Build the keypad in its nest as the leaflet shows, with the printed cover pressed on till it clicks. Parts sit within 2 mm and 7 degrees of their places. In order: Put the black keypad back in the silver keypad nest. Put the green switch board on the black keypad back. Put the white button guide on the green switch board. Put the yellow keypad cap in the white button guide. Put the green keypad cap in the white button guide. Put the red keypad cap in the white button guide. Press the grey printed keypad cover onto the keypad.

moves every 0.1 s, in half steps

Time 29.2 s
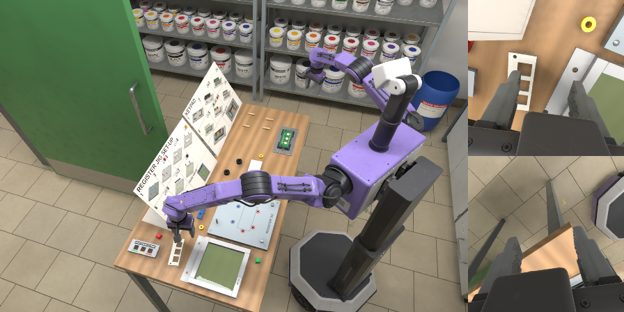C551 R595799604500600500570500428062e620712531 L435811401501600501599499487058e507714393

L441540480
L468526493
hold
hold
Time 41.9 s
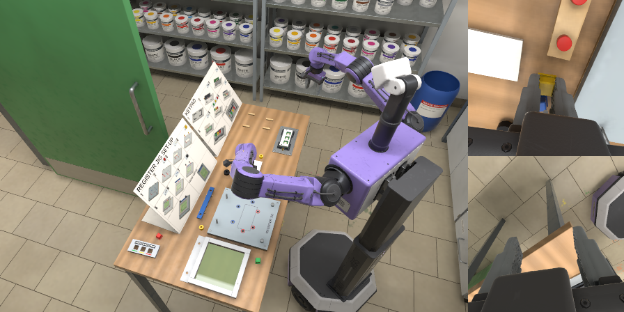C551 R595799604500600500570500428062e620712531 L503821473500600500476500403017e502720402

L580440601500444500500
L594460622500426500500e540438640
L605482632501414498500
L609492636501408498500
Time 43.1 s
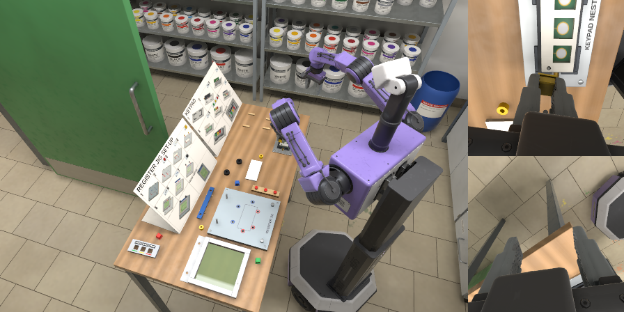C551 R595800604500600500570500428062e620712531 L549815532500600499590500456017e537710463

L570528588503460499500
L544540555
L521536526
hold
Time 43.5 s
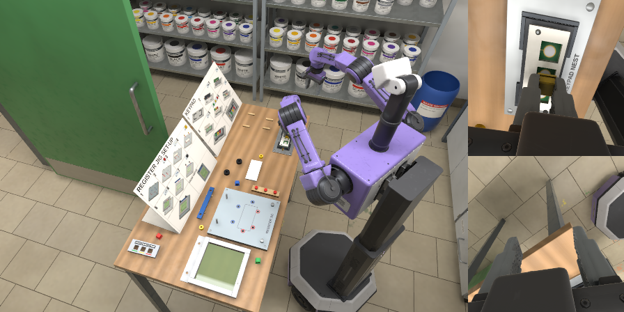C551 R595800604500600500570500428062e620712531 L556820541500600500595500468017e545717472

hold
hold
hold
hold
L497502501
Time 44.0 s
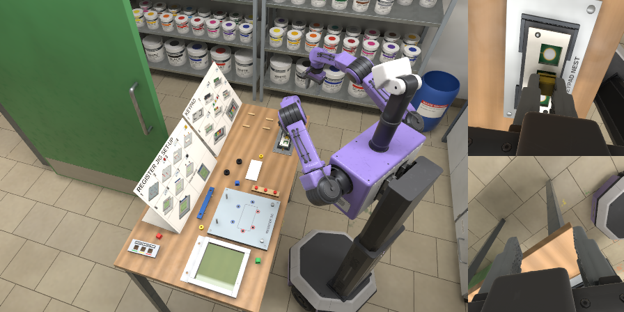C551 R595800604500600500570500428062e620712531 L556820541500600500595500468017e545718472

L497506501
L498508499
L500510500
L500512500
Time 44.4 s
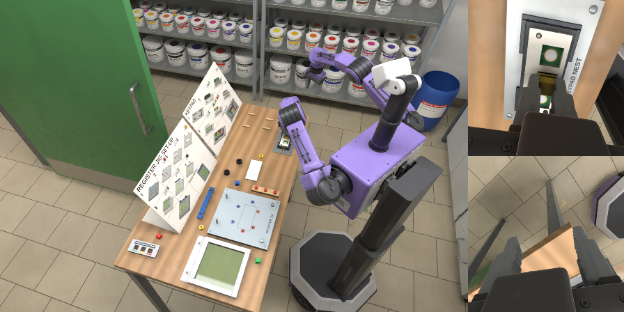C551 R595800604500600500570500428062e620712531 L556822541500600500595500468017e545719473

L500512500
L500510500
hold
hold
hold
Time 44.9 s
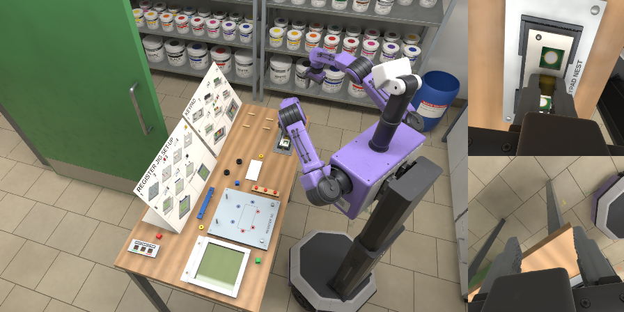C551 R595799604500600500570500428062e620712531 L556823541500600500595500468017e545720473

L500502500499498502510
L500502500497498501509
hold
L500500500500500500500
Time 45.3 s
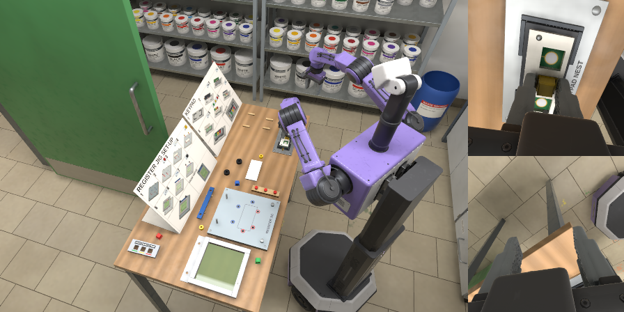C551 R595800604500600500570500428062e620712531 L556823541499600499595500468026e546720473

hold
hold
hold
hold
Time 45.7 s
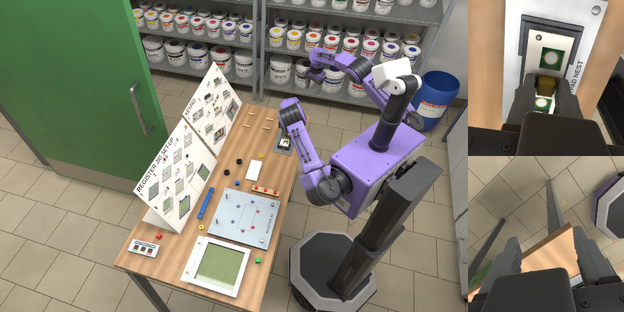C551 R595800604500600500570500428062e620712531 L556823541499600500595500468026e546720473

L499472497
L493444492
L468426464500494500500
L443426434500488500500
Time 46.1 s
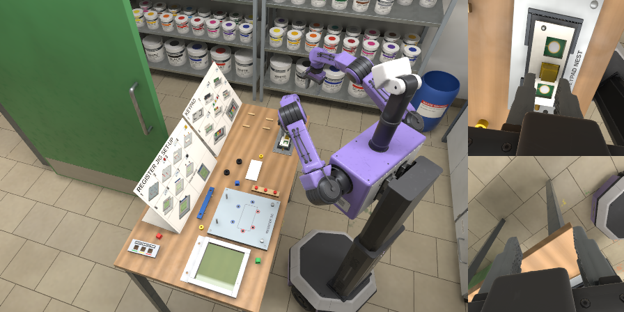C551 R595800604500600500570500428062e620712531 L554816539499600500595501469026e545716471

L430444416500484500500
L430466416498484499500
L450484438
L471494464498494499500
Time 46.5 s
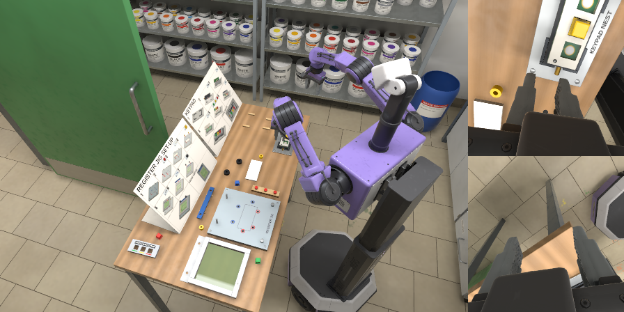C551 R595799604500600500570500428062e620712531 L544810527500600500597500477026e539705461

hold
hold
hold
L498500499
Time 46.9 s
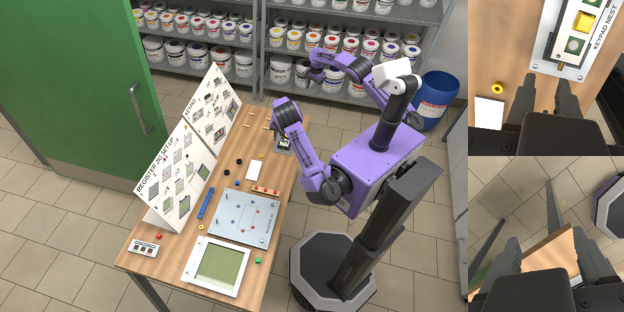C551 R595800604500600500570500428062e620712531 L543810526500600500597500477026e538704460

hold
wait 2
L498500499
L498500499
hold
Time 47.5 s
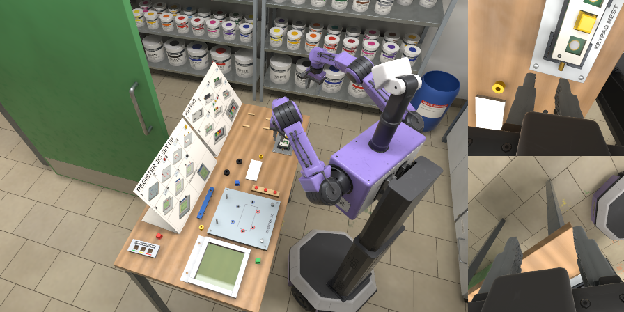C551 R595800604500600500570500428062e620712531 L543810526500600500597500477026e538704460

hold
hold
B500500504
B498500514
L500500500 B496500529
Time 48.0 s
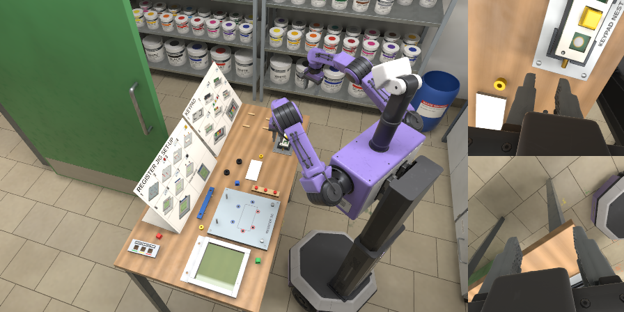C551 R591800603500600499572500430062e618712530 L541810524500600500598500480026e538704458

R495498496 L497500496 B494500544
B492500556
R495498496 B491499565
R497498496 L497500496500498500500 B490499570
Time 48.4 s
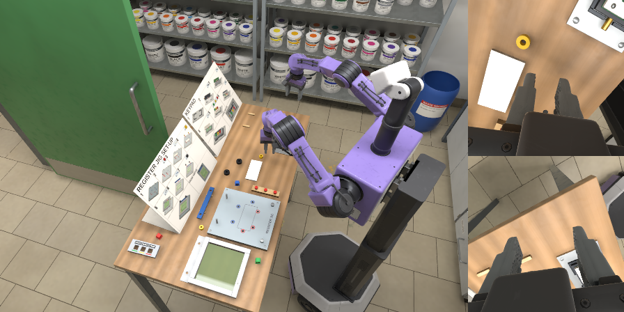C551 R564800591500600500583500444062e606712525 L529810505500600500600500497026e537705441

B490499573
B490499572
R500500500 B491499567
B493499559
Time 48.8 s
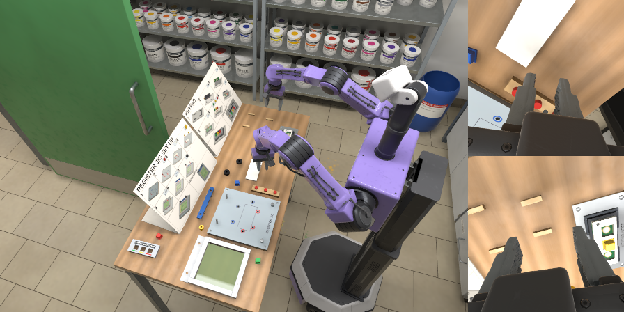C551 R537799572500600500592500461062e590712516 L520810480500600500598500518026e541705419

L502498501 B494499549
B496500536
R503500504 L503500504 B498500521
R505500504
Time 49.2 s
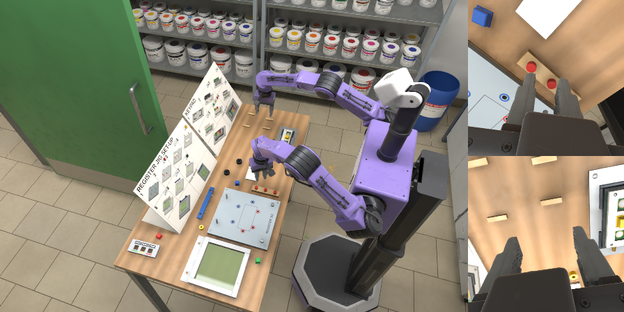C551 R527799562500600500595500469062e583713510 L518810469500600500596500526026e545704409

L502500505500502500500
L500500504
hold
R501498498
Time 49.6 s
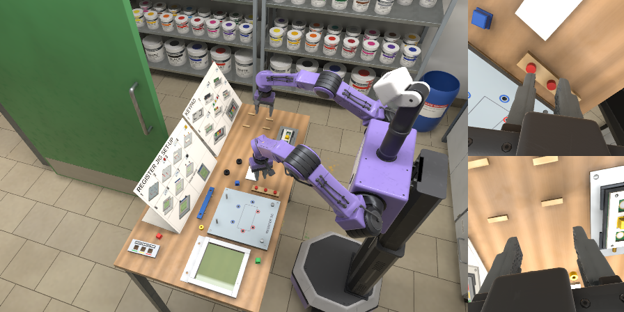C551 R527800563500600500595500470062e583712510 L517810470500600500597500526026e544705409

hold
hold
hold
L499500470500502500500
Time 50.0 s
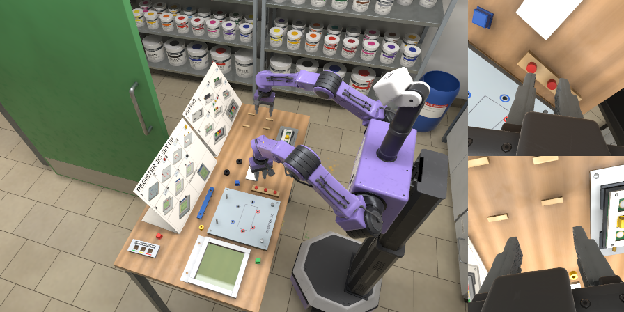C551 R527800563500600500595500470062e583712510 L517810470500600500597500526026e544705408

L495500437500504500503
L492500394500510500500
L490500366500514500500
L491500346500520500500
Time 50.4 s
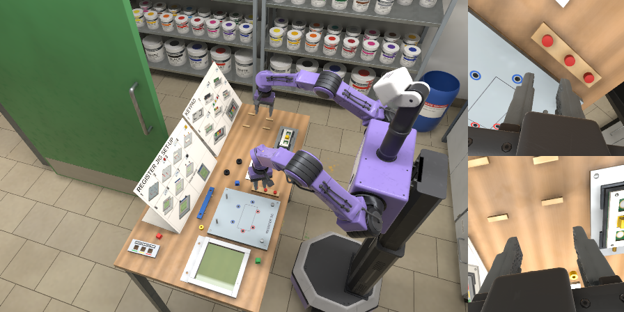C551 R527800563500600500595500470062e583712510 L516810454500600500598500521029e544701400

L492502340500524500500
L492502338500526500500e502478369
L493502336498526499503e506486365
L492502335498526499500
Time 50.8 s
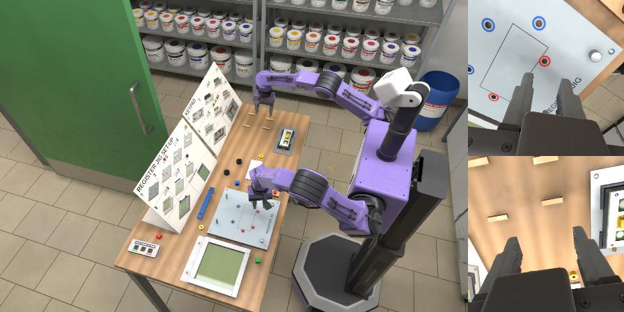C551 R527800563500600499595500470062e583712510 L514810430499600500600501508032e544696381

L492502335498526499500
L492504335498526499500
L492504335498526499500
L492506335498524499500
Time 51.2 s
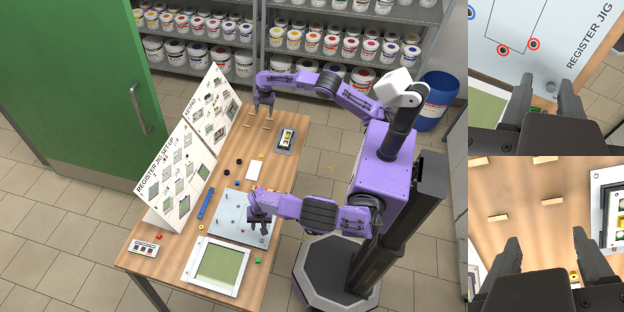C551 R527800562500600500595500470062e583712510 L512811405500600501600500494032e548696359

L492508340498522499500e552526372
L493516356498518499503
L495522384
L496520422
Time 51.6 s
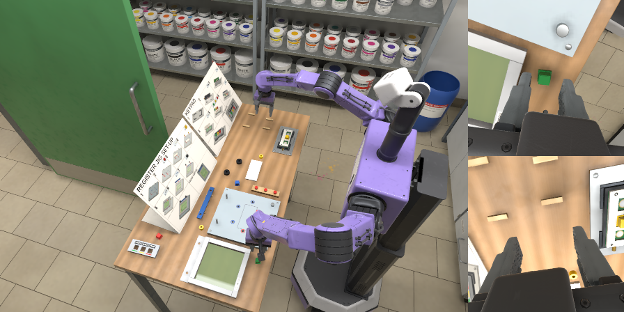C551 R527799562500600500595500470062e583712510 L511813384500600501599500485035e555701341

hold
L498504481497502501500
hold
hold
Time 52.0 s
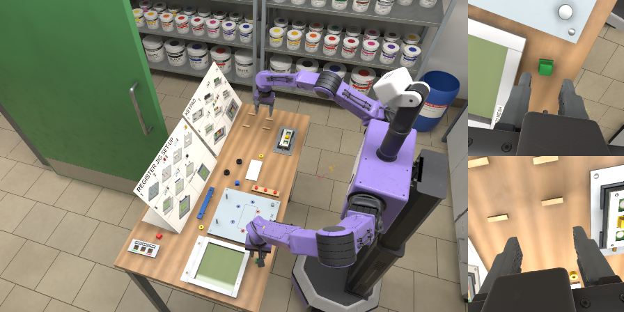C551 R527800563500600500595500470062e583712510 L511814380500600500599500484035e556702339

hold
hold
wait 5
L502500501
hold
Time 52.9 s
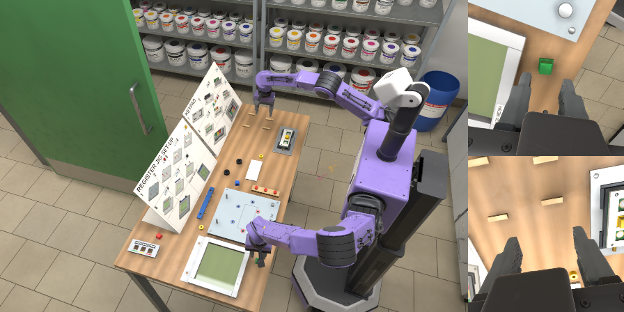C551 R527799562500600500595500470062e583712510 L511814380500600500599500484035e556701339

hold
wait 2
L499516497500494500500
L499532497500490500500
L499542497500486500500
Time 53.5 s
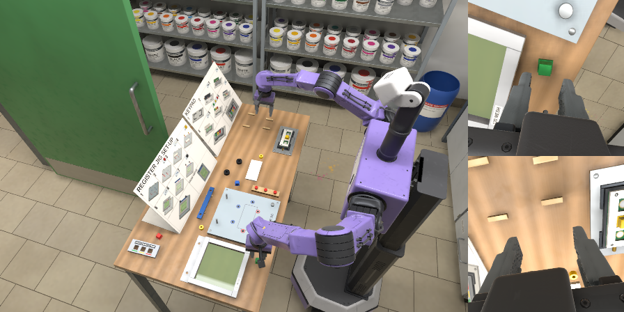C551 R527799562500600500595500470062e583712510 L511816380500600500599500486035e555702340

L499542497500488500500
L498536499
L498530499500494500500
L500524500
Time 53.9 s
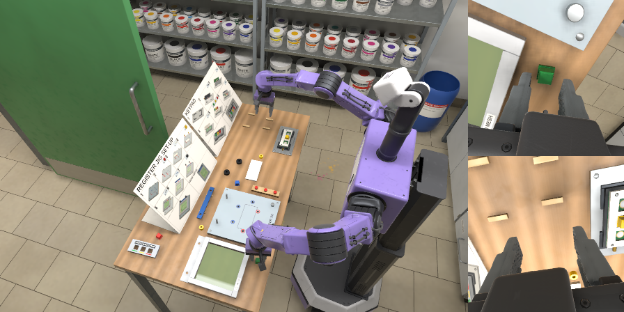C551 R527800562500600500595500470062e583712510 L511822380500600500600500491035e551704342

L500520500e487514498
L500520500e488516497
L500520500e490514497
L500518500e490510502
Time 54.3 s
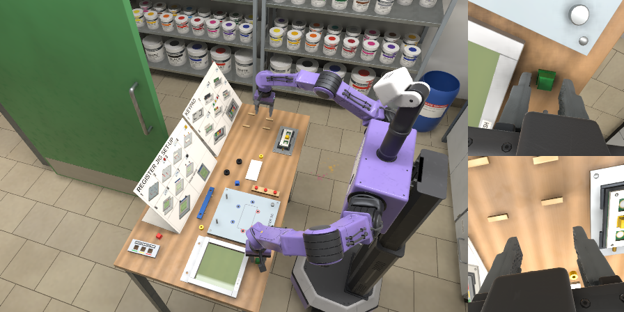C551 R527800562500600500595500470062e583712510 L511825380500600500600500492035e549706342

L500516500e489508504
Le492504503
hold
L500502500
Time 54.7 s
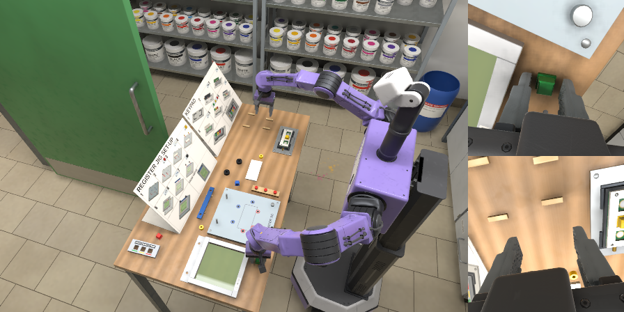C551 R527799562500600500595500470062e583712510 L511827380500600500600500492035e548707342

L500500500500500500474
hold
L500500500
hold
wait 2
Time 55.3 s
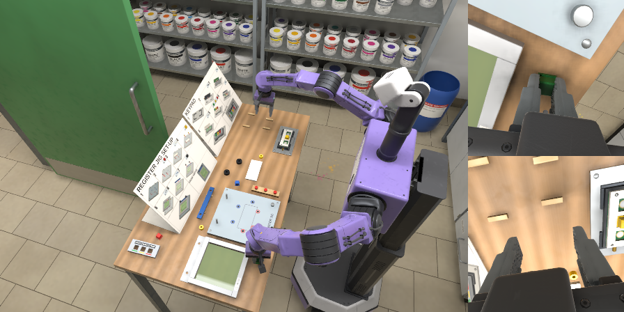C551 R527800562500600500595500470062e583712510 L511827380500600500600500492017e548707342

L500472500
L500442504500502500500
L505406522500510500500
L510388547500520500500
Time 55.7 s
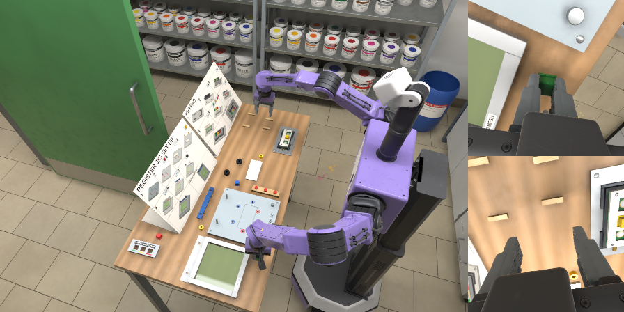C551 R526800562500600500595500470062e583712510 L511819381500600500600500490017e552703341

L518404587500530500500e528464516
L521434617500536500500
L522476624501534498500
L519502612501526498500
